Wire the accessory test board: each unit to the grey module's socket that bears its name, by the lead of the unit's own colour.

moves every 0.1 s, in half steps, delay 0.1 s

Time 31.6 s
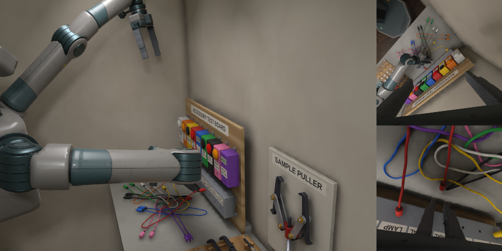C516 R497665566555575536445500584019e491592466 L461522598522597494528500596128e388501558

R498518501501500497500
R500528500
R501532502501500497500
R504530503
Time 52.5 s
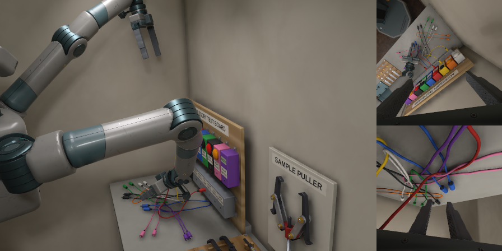C516 R444664554435559548441500419034e491558468 L461522598522597494528500596128e388501558

hold
R497500499
hold
hold
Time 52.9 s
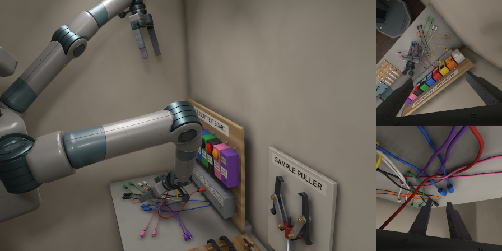C516 R443665554434559547442500419034e491559468 L461522598522597494528500596128e388501558

R496508500
R496516500500502500500
R495526498
R496530500498502501500
R495530498
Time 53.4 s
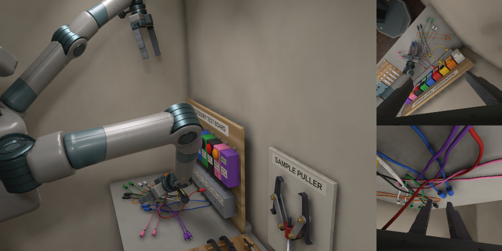C516 R443668554435559548441500419034e491563469 L461522598522597494528500596128e388501558

R496526500
R497516499
hold
hold
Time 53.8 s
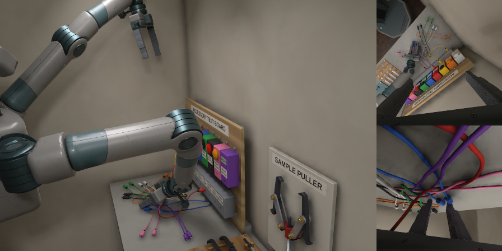C516 R443672554434558548441499419034e491565470 L461522598522597493528500596128e388501558

hold
R497504499501500497466
hold
hold
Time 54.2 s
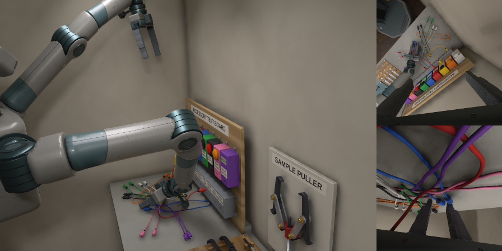C516 R443672554434558548441499419029e491565469 L461522598522597494528500596128e388501558

hold
hold
hold
R500488500
R502476499499502498500
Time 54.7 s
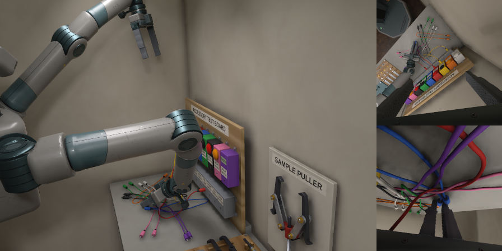C516 R443672554435559548441500419012e491565469 L461522598522597494528500596128e388501558

R502456504499504498500
R502440508496508497500
R506424521494518492500
R512418534490532489500
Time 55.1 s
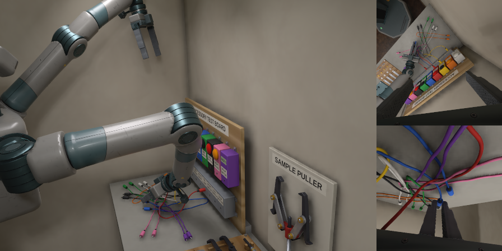C516 R444666555437560549438500421012e491560468 L462522598522597493528500596128e388501558

R522426545489548487500
R530442547491560491500
R538460546493568495500
R541474542496570497500e525548443
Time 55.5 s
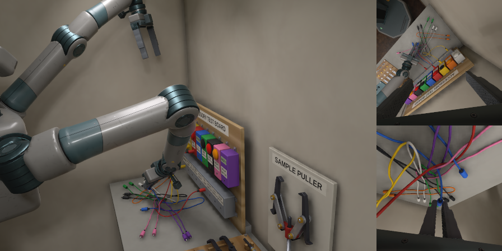C516 R448653563459567562416500445012e490547464 L461522598522597493528500596128e388501558

R541482538497572499500e536604428
R544490534497572499500e538642428
R551490535500572500500e526648454 Le503506510
R560490544504572500500e508634489
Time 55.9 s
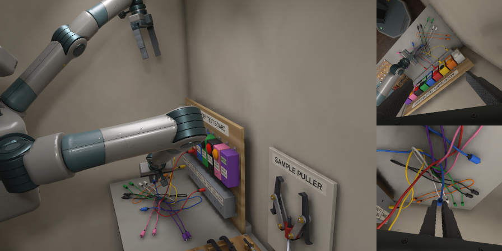C516 R456651570487569572401499483012e495565453 L461522598522597493528500596128e388500557

R567494558510572497500e497620521
R570498568514572497500e487610549
R563502560513572496500
R554502545512572496500
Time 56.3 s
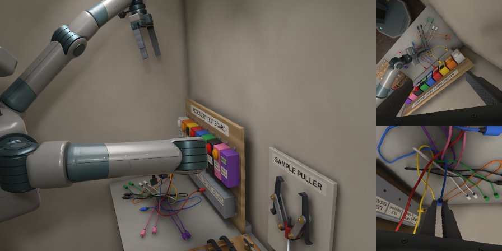C516 R466651579514566574402500519012e495579456 L461522598522597494528500596128e388500558

R542504526507572496500e468556592
R534504514504572496500e465534600
R528502506503574496500
R525502501501574497500
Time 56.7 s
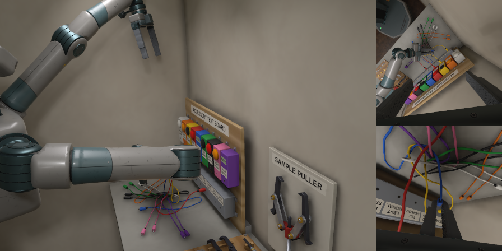C516 R474652583547562562421499561012e488591473 L461522598522597494528500596128e388500558

R526504498501574497500
R528506497502572495500e444516604
R538506496504566489500e445494601
R548506498505556484500e450474592
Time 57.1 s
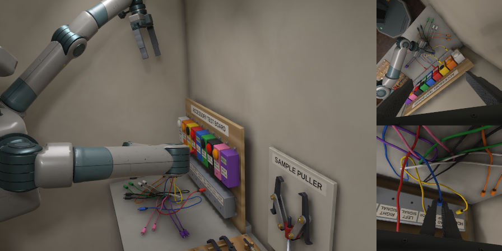C516 R479654583570561538452500588012e480594490 L461522598522597493528500596128e388500557

R550506502505538484500e464464567
R543504505504522489500e478462542
R529502504e489472523
hold
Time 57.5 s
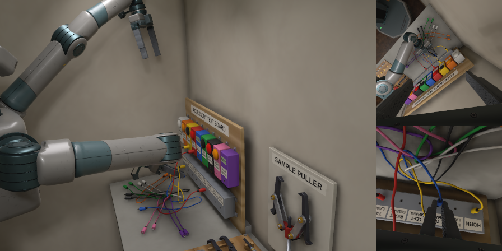C516 R486655584580554526468500595012e476590498 L461522599522597493528500596128e388500557

hold
hold
hold
R502498499498498505500
R506498499496496511500
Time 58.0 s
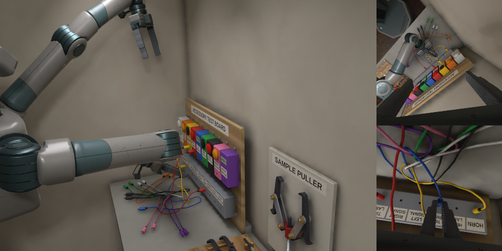C516 R488655584580555526469500595012e475587499 L461522598522597493528500596128e388501558

R512496501
R515498504499498507500
R518498504
R519498506
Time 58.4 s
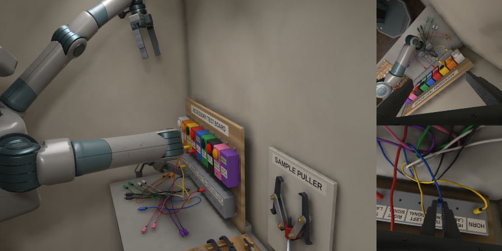C516 R489655584577559526467500595012e477586497 L461522598522597493528500596128e388501558

R521496505
R521496507
R521498505
R523496506
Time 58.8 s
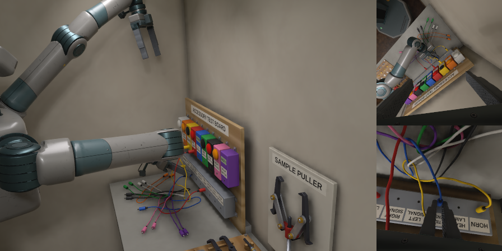C516 R493655585576560526467500595012e477585497 L461522598522597493528500596128e388501558

R521498507
R518498504
R510498502
R502498499
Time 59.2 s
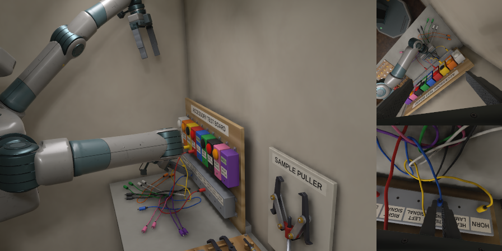C516 R494655586575561526468500595012e477585496 L460522598522597494528500596128e388501558

R500498500
hold
hold
hold
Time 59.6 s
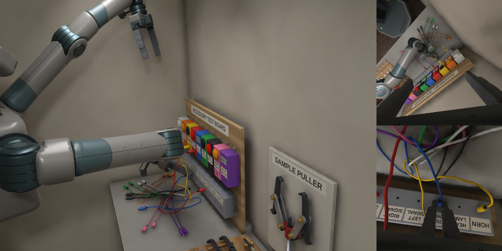C516 R494655586576560526468500595012e477585497 L461522598522597493528500596128e388501558

hold
hold
R499498498500500500500
hold
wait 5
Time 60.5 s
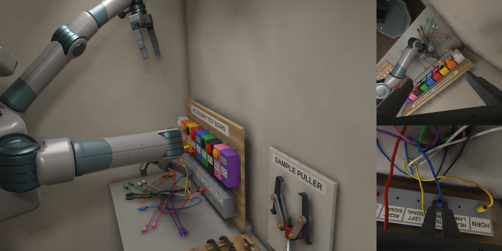C516 R494655586576560526468500595012e477585497 L461522598522597493528500596128e388501558

hold
R497498499500500500510
R497498499500500500505
hold
hold
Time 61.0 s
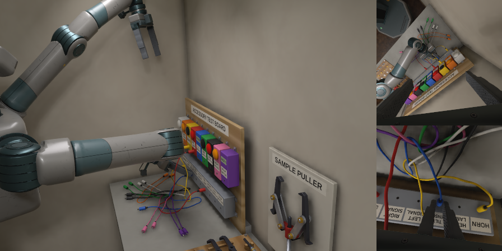C516 R494655586576560526468500595017e477585496 L461522598522597493528500596128e388501558

hold
R496498497
R494498496501500497483
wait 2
R495498498
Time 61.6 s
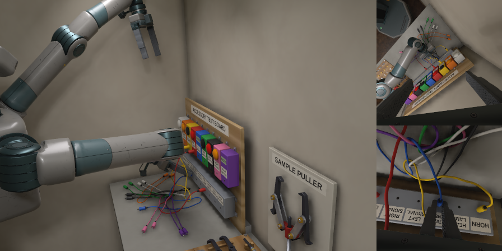C516 R493655585577559526467500595012e477585497 L461522598522597493528500596128e388500558

hold
R497498499
R502498499
R510498502
R516498505
R518498504
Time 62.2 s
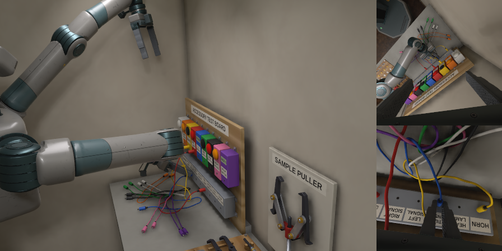C516 R493655586576559526467500595012e477585497 L461522598522597494528500596128e388501558

R515498504
R505498502
R495498498
hold
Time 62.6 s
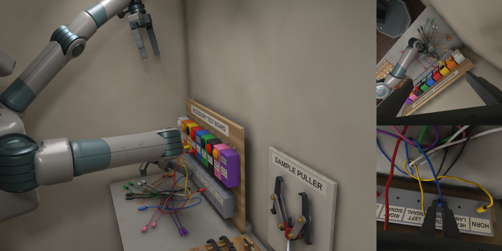C516 R493655586576560526468500595012e477585497 L461522598522597493528500596128e388501558

hold
hold
hold
hold
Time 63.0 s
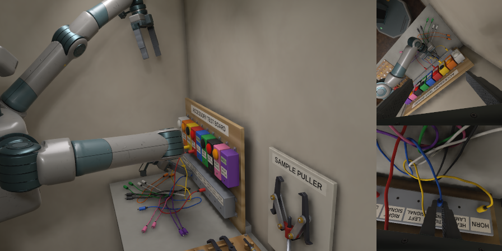C516 R493655586577559526468500595012e477585497 L461522598522597493528500596128e388500558

R496498497500500500510
R495498498500500500506
hold
hold
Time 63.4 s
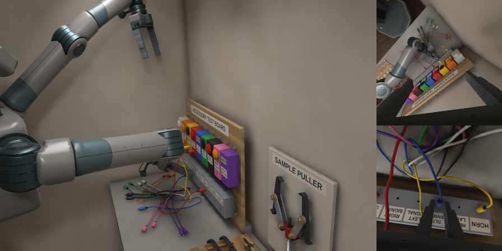C516 R493655585577559526468500595018e477585497 L461522598522597493528500596128e388500558

hold
R484502495
R460508487
R453516486
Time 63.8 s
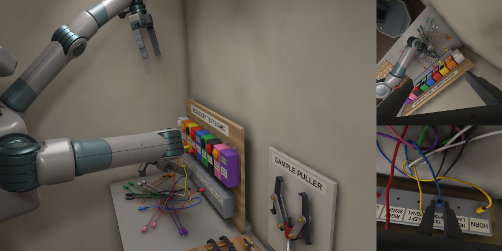C516 R491656585577559526468500595018e477586497 L461522598522597493528500596128e388501558

R465518488
R484516495500502500500
hold
hold
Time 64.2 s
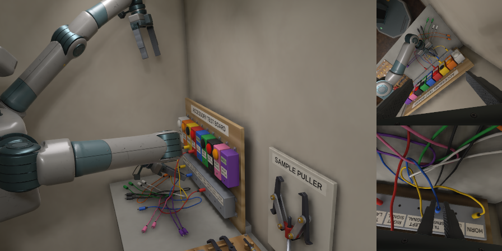C516 R487658583577559526468500595018e476588498 L461522598522597493528500596128e388501558

R499498498500500500491
hold
hold
R505498502
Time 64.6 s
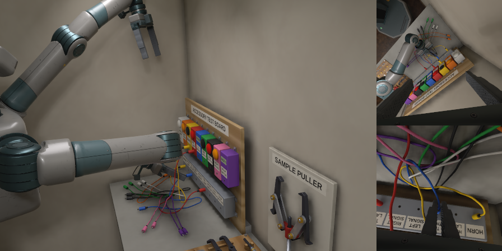C516 R487659583577559526468500595008e476588498 L461522598522597493528500596128e388501558

R516498505
R524498508
R526498507
R529496508
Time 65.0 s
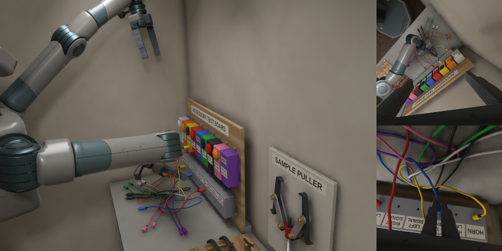C516 R487659584576559526468500595009e476588498 L461522598522597494528500596128e388501558

hold
hold
hold
R517498503
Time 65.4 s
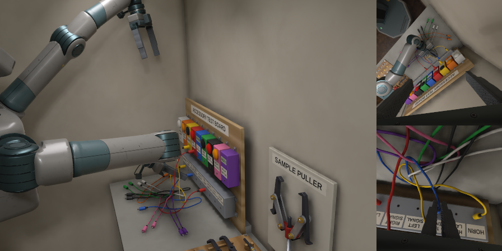C516 R488659584576560525468500595009e476588498 L460522598522597494528500596128e388501558

R507498501
R504498500
R504498498
hold
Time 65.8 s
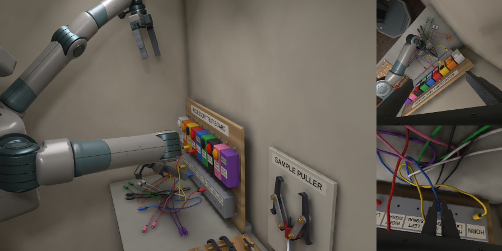C516 R488659584576559525468500595009e476588498 L461522598522597493528500596128e388501558

R504498500
hold
hold
R499498498500500500500
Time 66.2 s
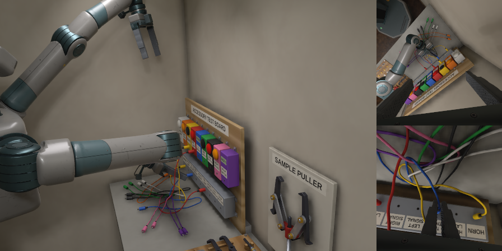C516 R488659584576559525468500595009e476588498 L461522598522597493528500596128e388501558

hold
hold
hold
hold
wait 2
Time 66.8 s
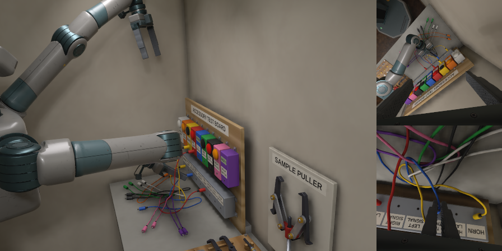C516 R488659584576559525468500595008e476588498 L461522598522597493528500596128e388501558

hold
R497498499500500500511
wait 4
R492492497
R484482495502500499503
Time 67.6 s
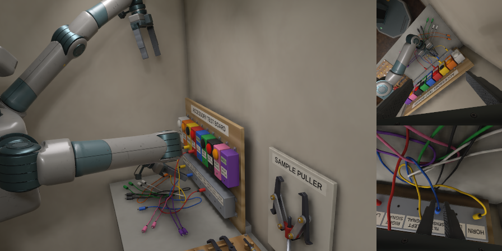C516 R488659584576559525468500595019e476588498 L461522598522597493528500596128e388501558

R474472493502498499500
R462464492500496500503e499472507
R449464505498486501500e499464507
R432468525497472504503e499462507
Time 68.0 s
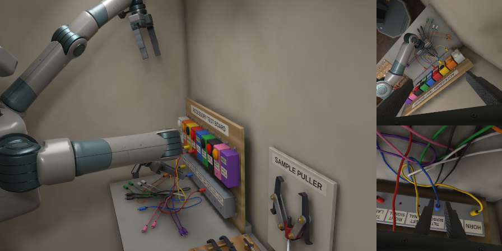C516 R485655583576559526467500595025e476586499 L461522598522597493528500596128e388501558

R419478543496454506500
R409488550496442509503
R404494550495432507500
R402502546495428507500
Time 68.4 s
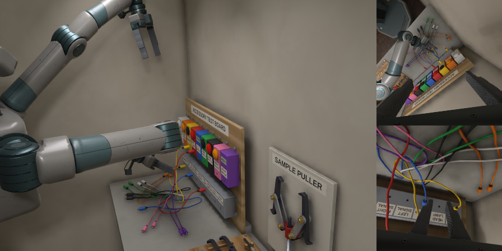C516 R472651589567562541448500585031e476579499 L461522598522597493528500596128e388501558

R402506545496428504500
R401508547496428504500
R400512550495428503500
R403514553495428503503
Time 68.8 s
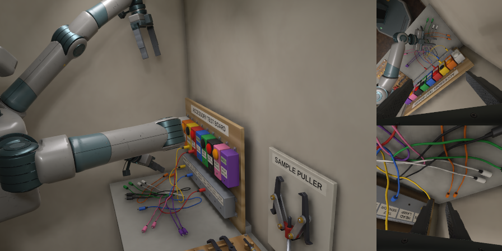C516 R454652598540565564415501553031e478575496 L461522598522597493528500596128e388501558

R415518549493430504500
R432524543492434502500
R447536537492436502500
R460548536494438501500
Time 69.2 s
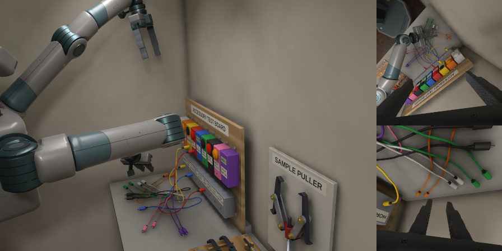C516 R441656606512569572401501516034e478572497 L461522598522597493528500596128e388501558

R473550531496452502500
R485544523498468501500
R491530513e489516514
R496516504e495514507
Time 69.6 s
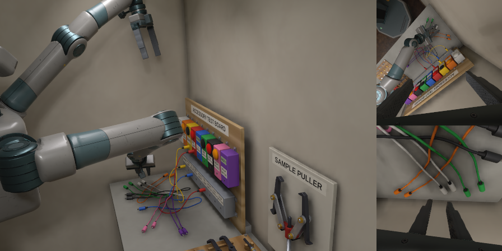C516 R436664611493570571401501489034e476572500 L461522598522597493528500596128e388501558

Re499510503
hold
hold
hold
